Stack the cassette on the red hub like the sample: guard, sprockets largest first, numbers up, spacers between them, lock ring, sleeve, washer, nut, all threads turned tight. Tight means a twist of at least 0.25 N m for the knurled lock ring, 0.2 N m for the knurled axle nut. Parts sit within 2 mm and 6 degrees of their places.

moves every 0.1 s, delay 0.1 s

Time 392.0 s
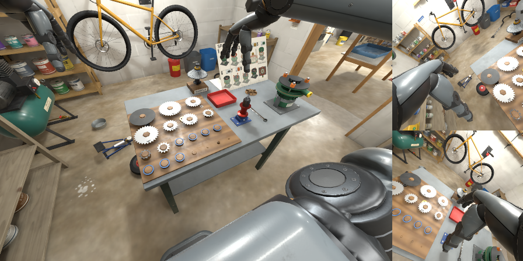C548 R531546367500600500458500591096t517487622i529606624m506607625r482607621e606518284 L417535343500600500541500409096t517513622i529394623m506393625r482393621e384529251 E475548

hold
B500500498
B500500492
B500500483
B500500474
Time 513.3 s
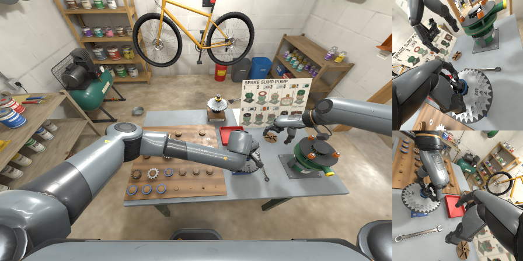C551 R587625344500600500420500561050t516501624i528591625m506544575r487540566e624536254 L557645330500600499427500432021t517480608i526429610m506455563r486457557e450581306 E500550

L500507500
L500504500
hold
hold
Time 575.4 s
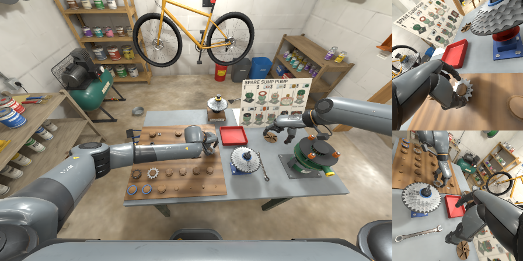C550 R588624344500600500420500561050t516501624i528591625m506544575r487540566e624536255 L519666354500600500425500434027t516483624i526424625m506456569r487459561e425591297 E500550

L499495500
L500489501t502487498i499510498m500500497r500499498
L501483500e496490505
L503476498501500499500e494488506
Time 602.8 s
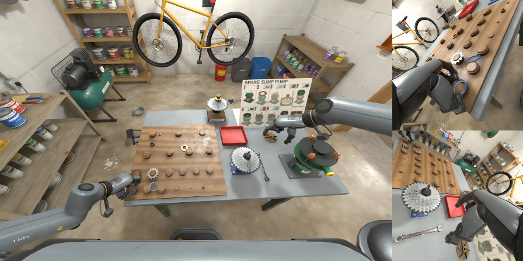C551 R587625344500600500420500561050t516501624i528591625m506544575r487540566e624536254 L424670301500600500451500413021t517480608i526429609m506456564r487458557e371561232 E500550

Lm500499499r500499499
hold
L501494500
L503484500
L512478502500501500500
Re500500500 L523479505e499484519
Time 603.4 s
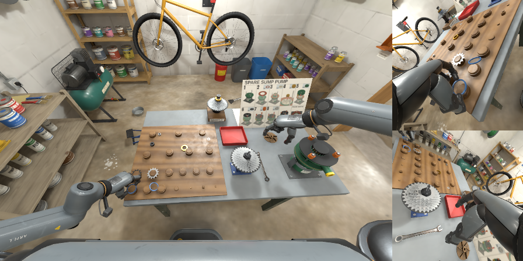C551 R588624344500600500420500561050t516501624i528591625m506544575r487540566e624536254 L426666301500600500451500413021t517480608i526429609m506455564r486457556e371556234 E500550

L534481508501502500500
L541483510501503499500
L546484509501503499500
L548484510501503499500
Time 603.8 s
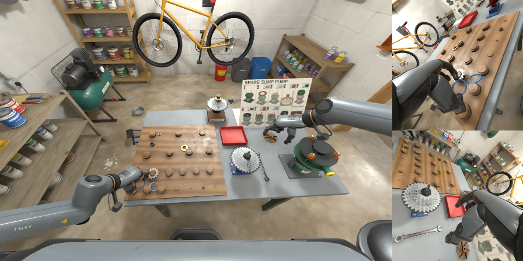C551 R587625344500600500420500561050t516501624i528591625m506544575r487540566e624536254 L441658305501600501448501415021t517480608i526429609m506455564r486457556e371558242 E500550

L548484510501503499500
L549484510501503499500
L548484510501503499500e511528528
L548484510501503499500e514528531
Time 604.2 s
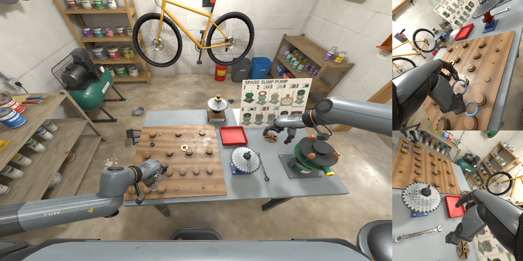C550 R588624344500600500420500561050t516501624i528591625m506544575r487540566e624536254 L463651309503600502444503417021t517480608i526429609m506455564r486457556e374570253 E500550

L547484510501503499500e518530530
L547484510501502499500e523530532
L548484510502502499500e527527535
L548484510502503499500e530525535
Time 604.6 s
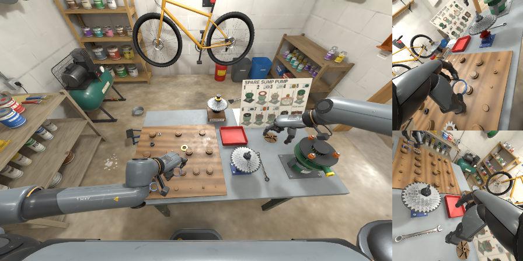C551 R588624344500600500420500561050t516501624i528591625m506544575r487540566e624536254 L484644313504600503441505420021t517480608i526429609m506455564r486457556e384582267 E500550

L548484511501503499500e533522534
L547484511501503499500e536517534
L547484510501503499500
L547484509501503499500
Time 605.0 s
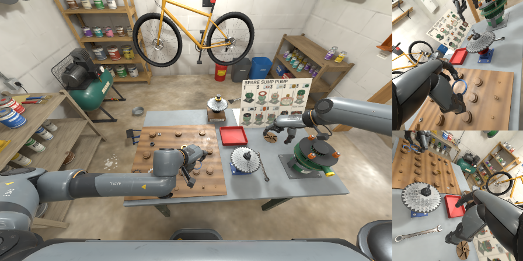C551 R588625344500600500420500561050t516501624i528591625m506544575r487540566e624536254 L505637318505600505437507423021t517480608i526429609m506455564r486457556e399590282 E500550

L548484510502503499500
L548485510502503499500
L548487510501503499500e543501524
L548489511501503498500e543497522
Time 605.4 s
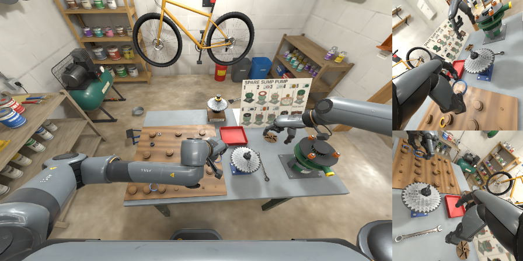C551 R587625344500600500420500561050t516501624i528591625m506544575r487540566e624536254 L526631322506600506433509426021t517480608i526429609m506455564r486457556e419593293 E500550

L549493511502503498500e543497517
L548497510502504498500e543498513
L544500509502504498500e538498509
L538503508502504498500
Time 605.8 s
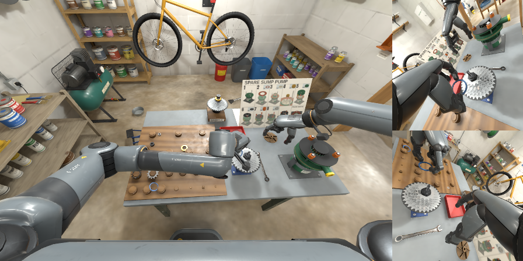C551 R587625344500600500420500561050t516501624i528591625m506544575r487540566e624536254 L547628327508599508430511430021t517480608i526429609m506455564r486457556e437591300 E500550

L527508506
L514515504501502499500
L505519502
L501521501
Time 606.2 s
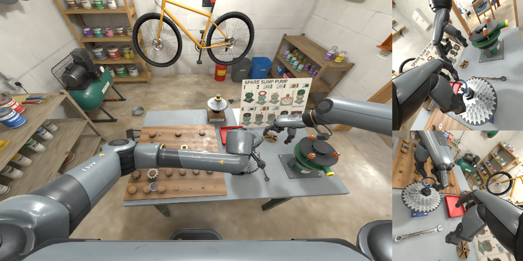C551 R587624344500600500420500561050t516501624i528591625m506544575r487540566e623536254 L558633329509599509427513433021t517480608i526429609m506455564r486457556e445593299 E500550

L499516500
L499507500
hold
L500500500
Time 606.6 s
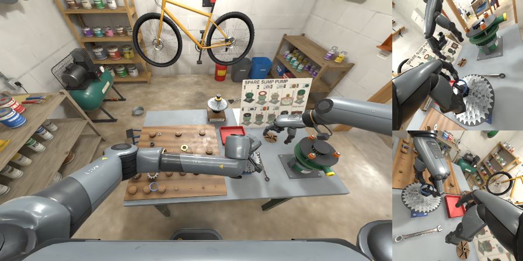C551 R587624344500600500420500561050t516501624i528591625m506544575r487540566e624536254 L558638329510599509427513433021t517480608i526429609m506455564r486457556e445594298 E500550

hold
L499501500498500498500
L498504501495500496500
L497506501492500494500
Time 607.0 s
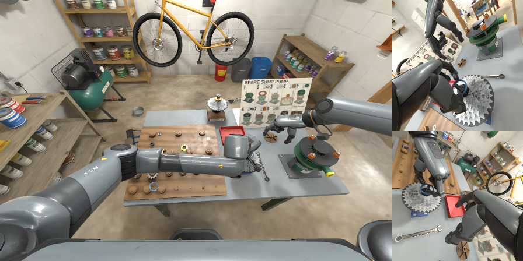C551 R587624344500600500420500561050t516501624i528591625m506544575r487540566e624536254 L558639329513599506428513432021t517480608i526429609m506455564r486457556e444595298 E500550

L498506501491501493500
L498505501493501495500
L499504501
L500504499
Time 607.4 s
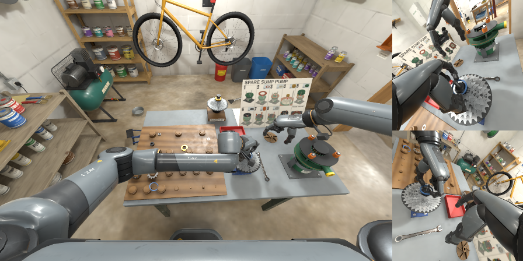C551 R588624344500600500420500561050t516501624i528591625m506544575r487540566e624536254 L557641330519598496428512432021t517480608i526429609m506455564r486457556e441596296 E500550

L500503499
L500501500
L501500501
L501501502
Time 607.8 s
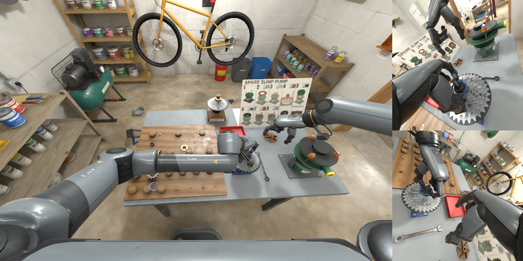C551 R587624344500600500420500561050t516501624i528591625m506544575r487540566e624536254 L558642329519598496428512432021t517480608i526429609m506455564r486457556e442597296 E500550

L501501502498500501500
L501501501497500503500
L501501500496500504500
L501501500496500505500e507490507
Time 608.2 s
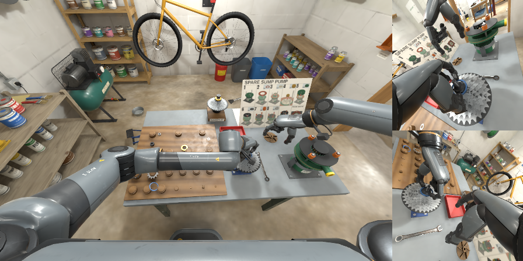C550 R588624344500600500420500561050t516501624i528591625m506544575r487540566e624536254 L558643330516598492427506431021t517480608i526429609m506455564r486457556e444595298 E500550

L500502501496500505500
L500503500496500504500
L500504500
L499503500499500501500
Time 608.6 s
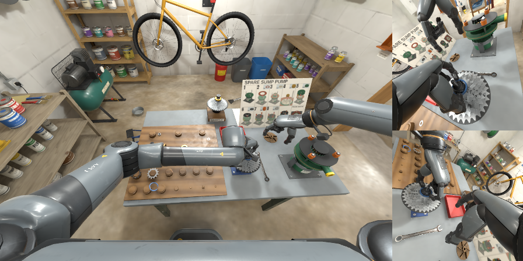C551 R587625344500600500420500561050t516501624i528591625m506544575r487540566e624536254 L558644330510599487427499431021t517480608i526429609m506455564r486457556e446592299 E500550

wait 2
L500501500
hold
Lt501498499i500502499
Lt500499500i500501500
Lt500501500i500499500
Lt500502500i500498500
Lt500503500i500497500
Lt500504500i500496500
Lt500505500i501494500m500501504r500501504
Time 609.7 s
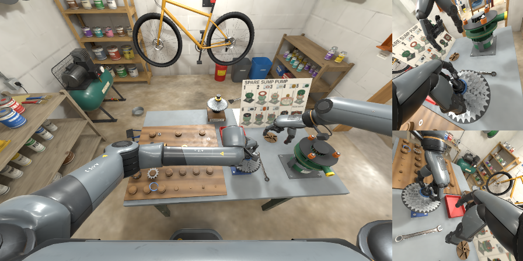C551 R587625344500600500420500561050t516501624i528591625m506544575r487540566e624536254 L558645330510599487427498431024t517482607i526427609m506455564r486457556e446592299 E500550

Lt500505500i501494500m500501507r500501505
Li501495501m500502508r500501505
Lm500500506r500501505
Lt500502500i500498501m500500504r500501505
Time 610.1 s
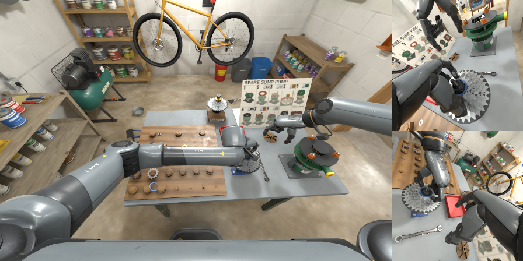C551 R587625344500600500420500561050t516501624i528591625m506544575r487540566e624536254 L558644330510599487427498431030t517486608i527421609m506457571r487459562e446592299 E500550

Lr500501504
L500495500m500500502
L500485500i500500501r500500501
L500475500t500499500i500502500
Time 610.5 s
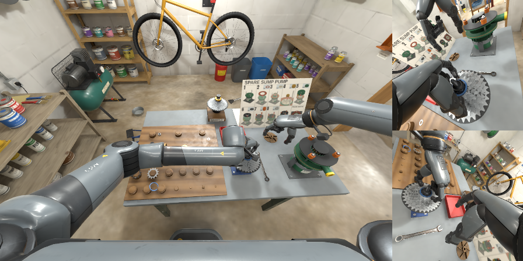C551 R587625344500600500420500561050t516501624i528591625m506544575r487540566e624536254 L558643330510599487427498431032t517487608i527420609m506457575r487460566e446592300 E500550

L500471500t500498500
L500470500
L500472499
L500480500
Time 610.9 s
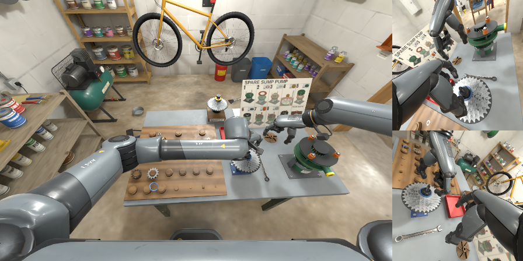C551 R587625344500600500420500561050t516501624i528591625m506544575r487540566e624536254 L558630330510599487427498431029t517485608i527422609m506457575r487460566e445587303 E500550

L500491500
Le500495503
hold
hold
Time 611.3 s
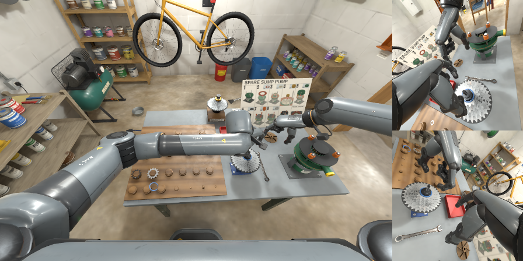C551 R587625344500600500420500561050t516501624i528591625m506544575r487540566e624536254 L558627330510599487427498432029t517485608i527422609m506457575r487460566e445586304 E500550

hold
Li500500502
Lt500504507i501494509
Lt499513513i501483514
Lt500523513i502478512
Lt500523507
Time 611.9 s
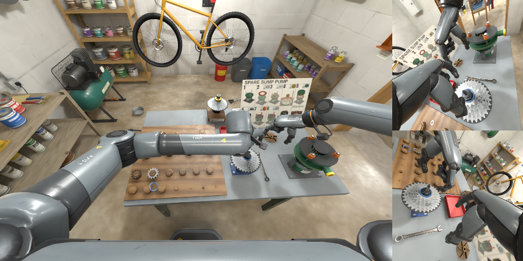C551 R587625344500600500420500561050t516501624i528591625m506544575r487540566e624536254 L558627330510599487427498431044t517493618i528409622m506457575r487460566e445586304 E500550

hold
Li500496499
Lt500502499
hold
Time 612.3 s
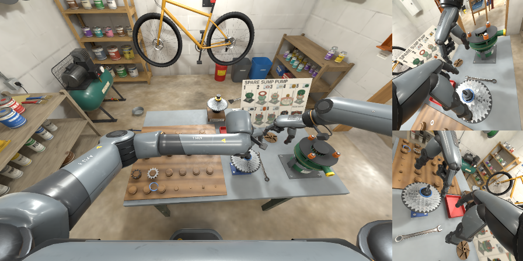C551 R587625344500600500420500561050t516501624i528591625m506544575r487540566e624536254 L558627330510599487427498431069t517512622i529396624m506457575r487460566e445586304 E500550

Lt500496501i500502500
L491500499t500488502i499511501
L479500498501499501500t500483502i499516501
L465501498t500485501i499514501
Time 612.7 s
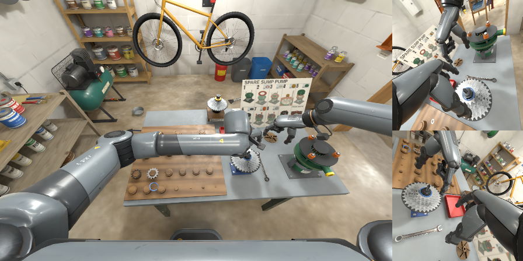C551 R587625344500600500420500561050t516501624i528591625m506544575r487540566e623536254 L553627329509599487428498431054t517502624i528406625m506457575r487460566e441586303 E500550

L455503496501499501500t500489500i499512500
L450507495501500502500t500489500i499512500
L449511495501500502500t500493500i499510500
L448514496502499502500t500495500i500505500e453499482
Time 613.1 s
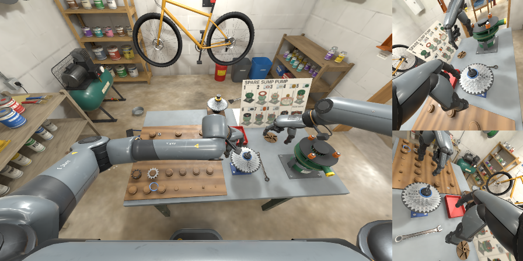C551 R588624344500600500420500561050t516501624i528591625m506544575r487540566e624536254 L533630328508599490428498430033t517488624i526421625m506457575r487460566e422588298 E500550

L449515496i500503500
L449516495501500502500i500501500
L449517495501500502500t500498500
L449516496501499502500i500503500
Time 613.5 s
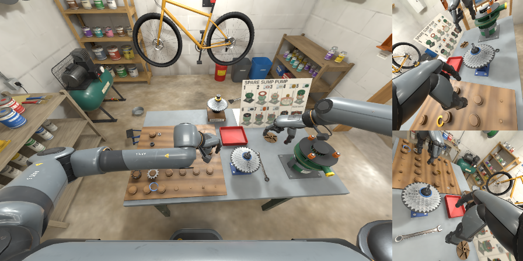C551 R587625344500600500420500561050t516501624i528591625m506544575r487540566e624536254 L510637326506600493429499430029t517486624i526423625m506457575r487460566e402587287 E500550

L449516496501499502500t499500500i500501500
L449516495501499502500t500499500i500499500e464483471
L450516495502500501500i500499500e468479471
L450516495501500501500i500499500
